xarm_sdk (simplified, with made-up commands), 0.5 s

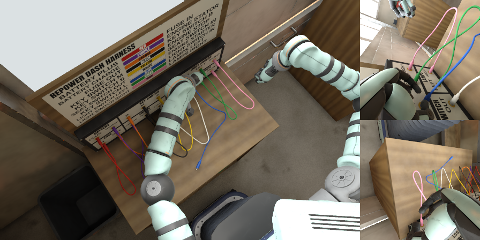R 521 -363 164, 57 -31 -76, -22 84 -50, 10, tips 14 23 90, 15 56 92, 6 36 62. L 640 -135 138, 39 3 -92, -8 100 0, 9, tips 16 -25 90, 15 -56 91, 6 -37 56. Base. Camera 302 155 1075, 25 -18 -95, -59 -81 0
right.set_servo_cartesian([520.6, -363.4, 164.1, -146.6, 24.0, -150.2])
right.set_gripper_position(111)
right.move_thumb(14.2, 22.9, 90.1)
right.move_index(14.6, 55.8, 91.7)
right.move_middle(5.5, 36.1, 61.7)
left.set_servo_cartesian([640.1, -134.8, 137.6, -179.8, 23.3, -175.3])
left.set_gripper_position(97)
left.move_thumb(16.2, -24.6, 90.2)
left.move_index(15.1, -55.7, 91.5)
left.move_middle(5.5, -36.9, 55.6)
base.move(0.0, 0.0, 0.0)

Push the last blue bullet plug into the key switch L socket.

right.set_servo_cartesian([520.4, -363.5, 164.3, -146.5, 24.0, -150.2])
right.set_gripper_position(112)
right.move_thumb(15.0, 22.9, 90.0)
right.move_index(14.7, 55.7, 91.8)
right.move_middle(5.6, 36.1, 61.9)
left.set_servo_cartesian([589.3, -114.7, 142.9, -176.7, 22.9, -159.3])
left.set_gripper_position(109)
left.move_thumb(14.8, -23.9, 90.4)
left.move_index(14.9, -56.6, 91.5)
left.move_middle(5.5, -36.4, 61.1)
base.move(0.0, -0.1, 0.0)
